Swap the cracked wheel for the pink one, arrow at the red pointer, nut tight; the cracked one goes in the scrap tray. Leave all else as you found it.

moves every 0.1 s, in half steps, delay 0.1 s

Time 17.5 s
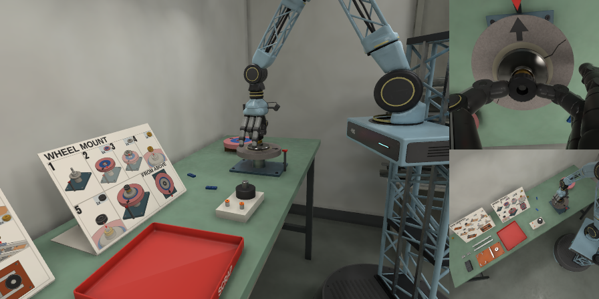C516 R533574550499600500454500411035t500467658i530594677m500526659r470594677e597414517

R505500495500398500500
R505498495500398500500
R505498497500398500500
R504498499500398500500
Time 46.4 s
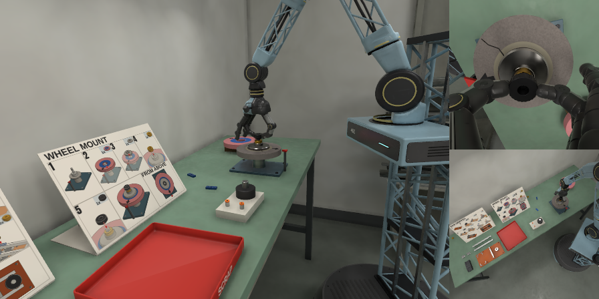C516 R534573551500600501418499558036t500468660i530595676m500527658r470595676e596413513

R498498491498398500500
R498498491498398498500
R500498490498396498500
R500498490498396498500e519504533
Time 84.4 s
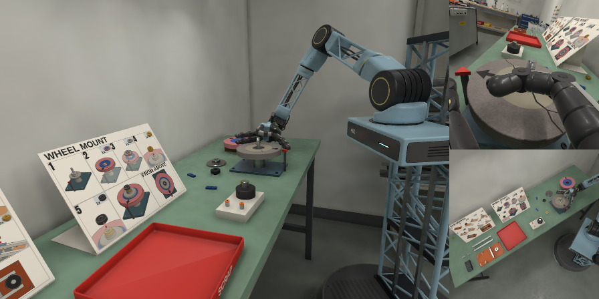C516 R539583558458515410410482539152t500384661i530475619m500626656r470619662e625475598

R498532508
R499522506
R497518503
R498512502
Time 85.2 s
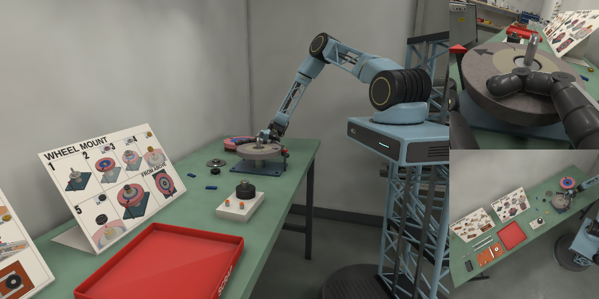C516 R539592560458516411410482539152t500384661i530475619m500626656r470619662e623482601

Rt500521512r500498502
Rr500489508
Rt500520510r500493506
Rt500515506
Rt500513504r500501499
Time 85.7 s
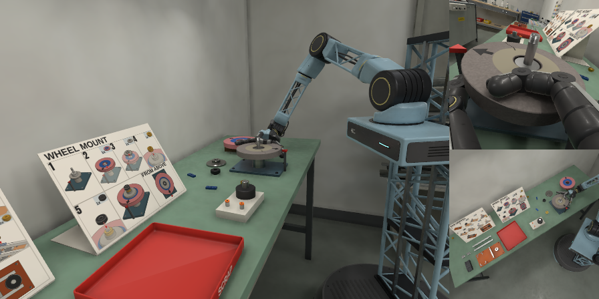C516 R539592560458516411410482539152t500404672i530475619m500626656r470610669e623482600

Rt500516503r500497502
Rt500517503r500494503
Rt500519503i500499500r500494504
Rt500522503i500498500r500496502
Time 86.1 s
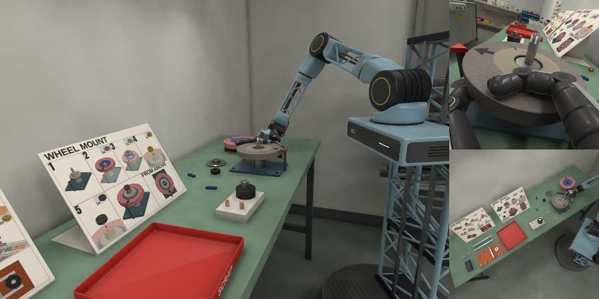C516 R539592560458517411410481539152t500414674i530476619m500626656r470606671e624482600

Rt500525503i500497499r500495502
Rt500525504i500495499r500497501
hold
Rt500499502i500497499r500493503
Rt500501503i500495498r500495502
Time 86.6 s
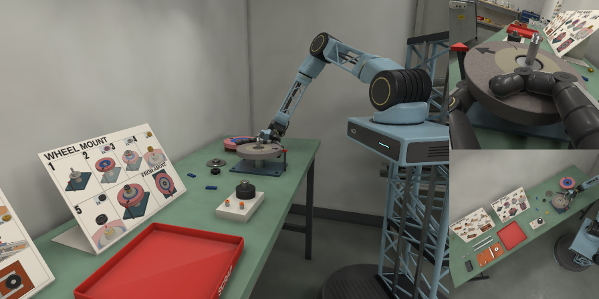C516 R539592560458517411410480539152t500422675i530477620m500626656r470601673e624482600

Rt500504504i500494497r500494502
Rt500505504i500494497r500495502
Ri500494496r500495502
Rt500509504i500495495r500494502
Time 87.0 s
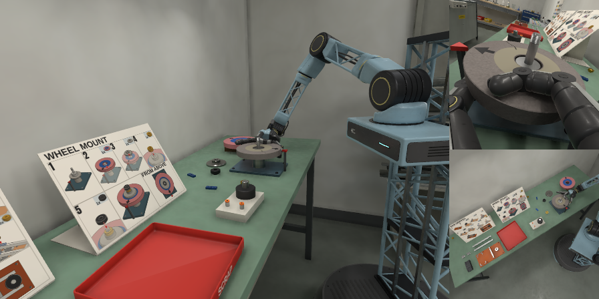C516 R539592560459517411410480538152t500415675i530475621m500626656r470595676e623481600

Rt500513503i500496493
Rt500518502i500497491r500496500
hold
hold
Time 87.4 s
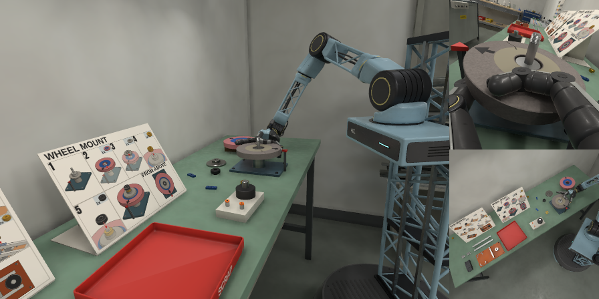C516 R539592560459517410409480537152t500418676i530475620m500626656r470589678e623482600

hold
hold
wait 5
R498498500494502499500
R498496500494502501500
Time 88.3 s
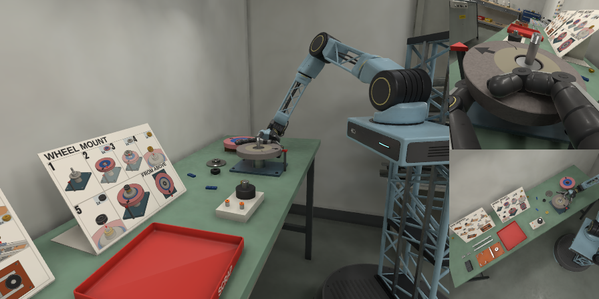C516 R539592560459517410410480538152t500420675i530475619m500626656r470587677e623482600

R498494500494502501500
R498492500492502500500
R498490498492502500500t500502501i500499500
R498486498494502501500i500499501
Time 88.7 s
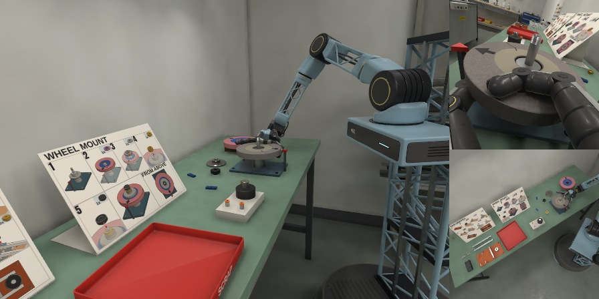C516 R539592560459515410410479538152t500421675i530475619m500626656r470587677e624483601

R498484498494502501500t500502502
R498480498
R498478498t500504503i500499500
R498478498t500506504
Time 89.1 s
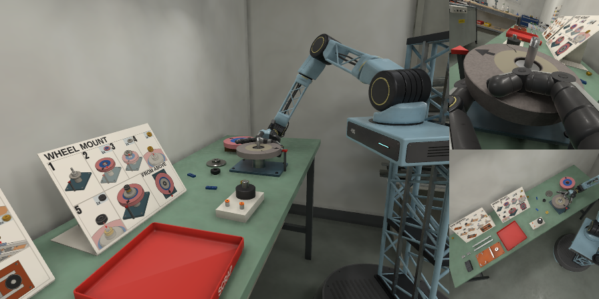C516 R539591560458513410410480539152t500417675i530475620m500626656r470587677e625483601

R497478497
R497472497
R497472497
R497474497
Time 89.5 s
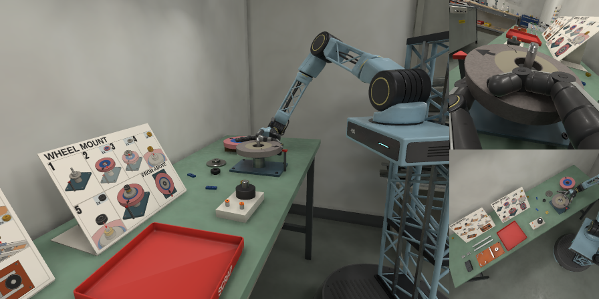C516 R539588560458514410410480539152t500415676i530475621m500626656r470587677e625480600

R497478497
R498478498
R502480498
R502480498
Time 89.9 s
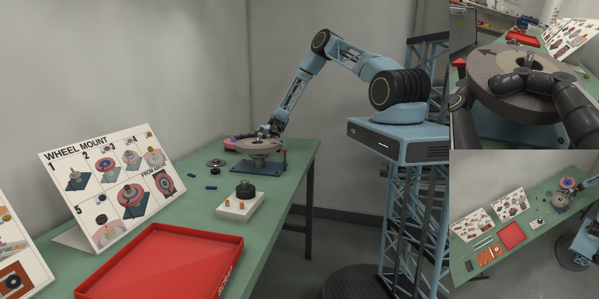C516 R539585560458514410410480539152t500417677i530476621m500626656r470588677e625478599

R500484498
R500490498495500505500
hold
hold
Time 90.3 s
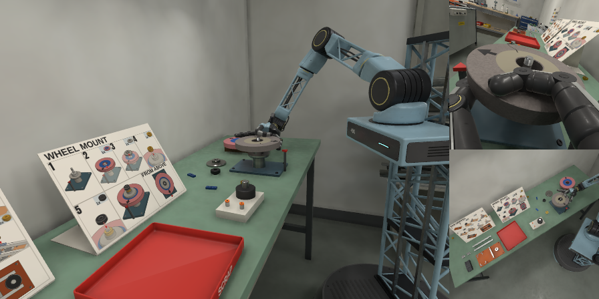C516 R539583560458513410410480539152t500417677i530476621m500626656r470588677e626477599

hold
hold
R500494500
R500494500495500503500
R500486498
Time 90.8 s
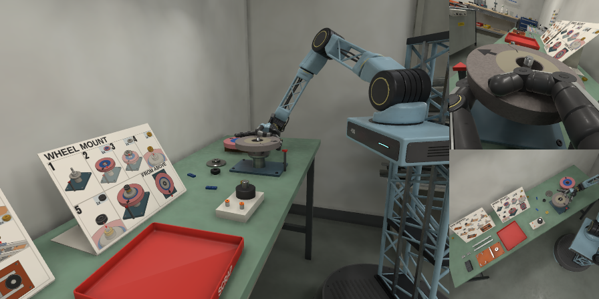C516 R539583560458512410410480539152t500417677i530476621m500626656r470588677e626477599

R502468498
R504446499498500502500
R504430499
R502420492
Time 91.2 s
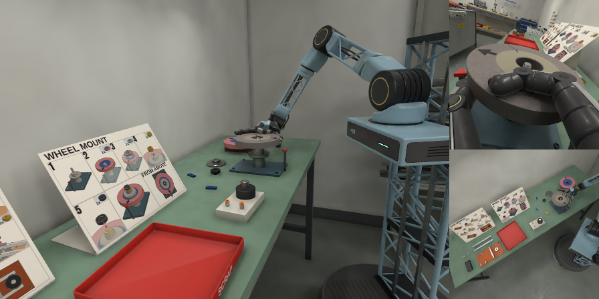C516 R539578560458512410410480540152t500417677i530476621m500626656r470588677e627473598

R494412480497500503500
R483416457497498503500
R469444427
R458476404498498502500
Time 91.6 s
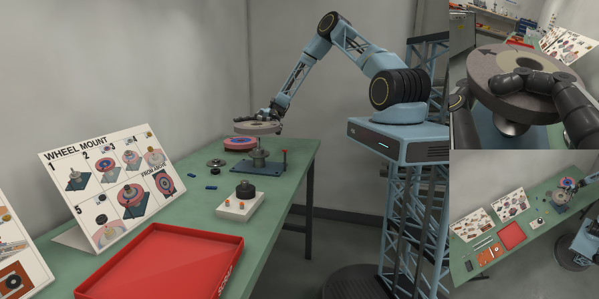C516 R538562556458513410410479539152t500417677i530476621m500626656r470588677e630460591

R454494395
R455496393
R455496393
R456496394498500502500
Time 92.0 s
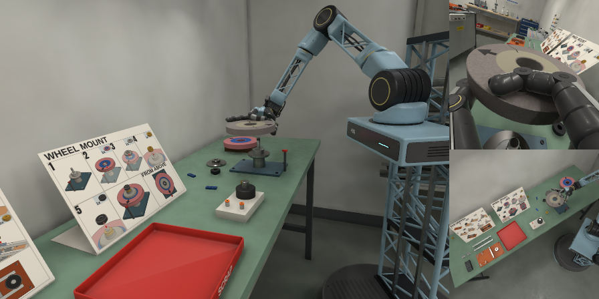C516 R528560535459514410410479538152t500417677i530476621m500626656r470588677e623456587

R456496394
R456496394
R454496395498500502500e444502483
R454496395e442504483
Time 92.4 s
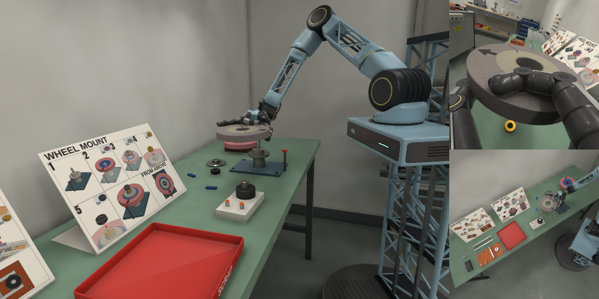C516 R519560513459514410410480538152t500417677i530476621m500626656r470588677e614456585

R455496393500500500500e446510486
R456496394e448520492
R456496396498500502500e443522491
R455496393e442530493
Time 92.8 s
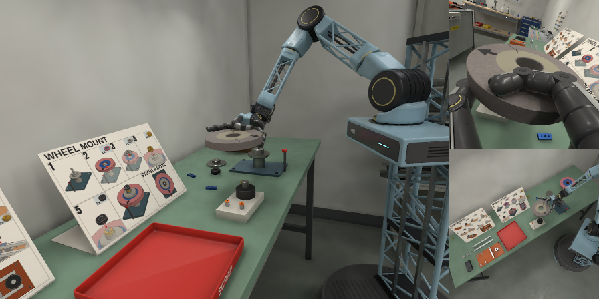C516 R509560492459516410409480537152t500417677i530476621m500626656r470588677e602457581

R452496395498500502500e439532490
R454496395e439534490
R454496395500500502500e438536486
R454496395e436540483
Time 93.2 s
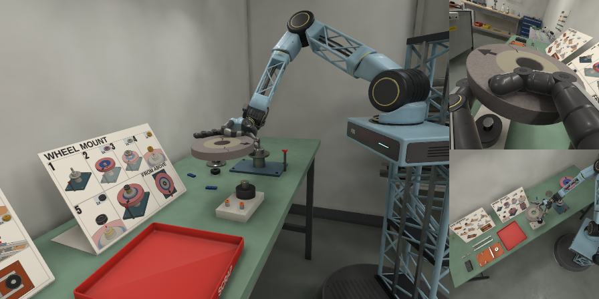C516 R499560470460516410409481537152t500417677i530476621m500626656r470588677e588462577

R454494395e433542479
R454494395e432544476
R454496395498500502500e431546472
R452494395e429546468
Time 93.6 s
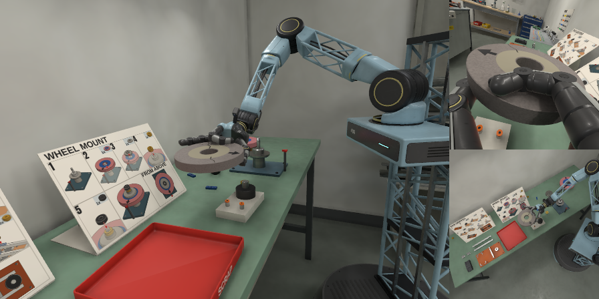C516 R490561449461517410409480536152t500417677i530476621m500626656r470588677e574469572

R452494395e430544464
R455496393498500502500e430544455
R454500395500500502500e431544450
R454508397e430546445
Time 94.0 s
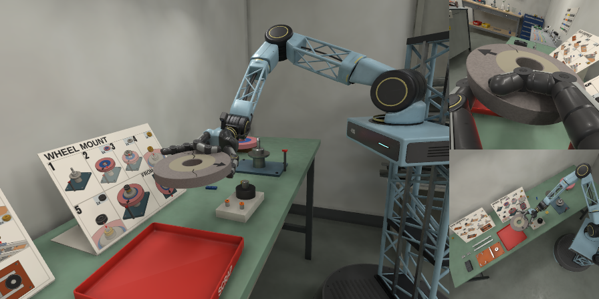C516 R480561427461518410408481535152t500417677i530476621m500626656r470589677e560476562

R455522402502502502500e430548439
R459540409504502501500e433548434
R466562423506500499500e439554435
R473580438507500497500e446556441
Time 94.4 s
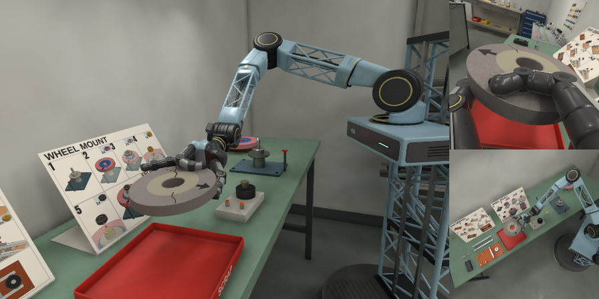C516 R471567406462522410408481534152t500417677i530476621m500626656r470589677e545484549

R479592458509502498500e454556449
R484588470509502498500e463550457
R490574481506502499500e473540467
R492552488504500501500e481530475
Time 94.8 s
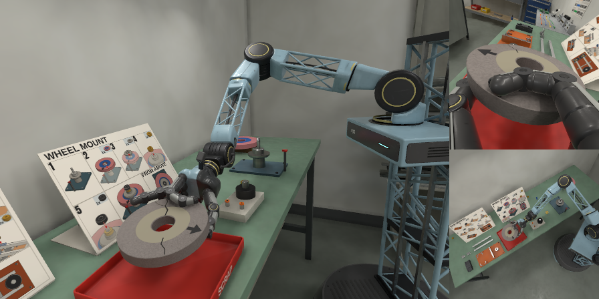C516 R467586396463530412407481533152t500417677i530476621m500626656r470588677e536495537

R497534495502500500500e489520485
R500522500502502500500e494514492
R502520502502502500500e495510495
R502520502502500500500e495512495
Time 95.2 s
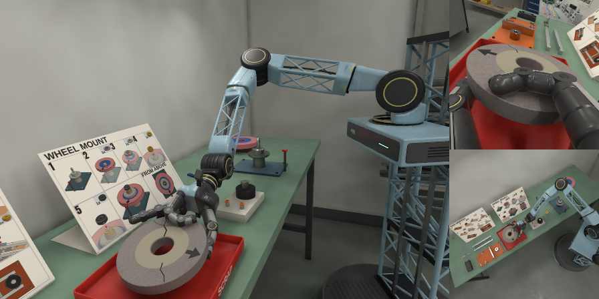C516 R465596394463534413407481532152t500417677i530476621m500626656r470588677e533499533

R502520502500500500500e495514495
R502514502500500500500e497512497
R502506502e498508500
Rt500505498i500499497e500506502
